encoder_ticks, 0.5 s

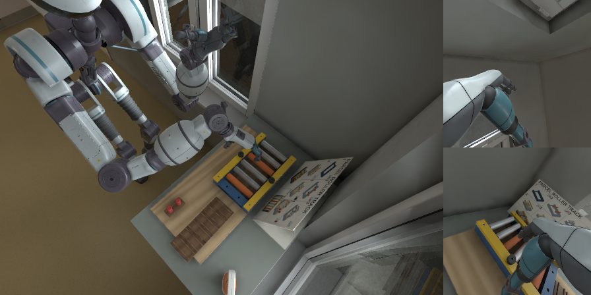R joints 83 12 -58 96 30 -86 42, 769 142 918, 0 0 -100, 94 33 0, 119, tips 21 -14 152, 30 130 153, 5 130 154. L joints 54 5 -5 138 11 -24 114, 585 126 1449, 18 -66 73, -78 -55 -30, 119, tips 21 14 152, 30 -130 154, 6 -130 154. Torso joints 436. Base. Camera 1028 -362 1937, -29 39 -87, 78 62 2
2992,2187,1392,3137,2385,1064,2531,119,21,-14,152,30,130,153,5,130,154,2661,2109,1991,3624,2171,1780,3348,119,21,14,152,30,-130,154,6,-130,154,436,0,0,2048

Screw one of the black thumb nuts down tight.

2974,2211,1389,3173,2372,1131,2499,87,22,5,153,30,108,155,6,110,154,2661,2109,1991,3624,2171,1780,3348,119,21,13,152,30,-130,154,6,-130,154,436,0,0,2048
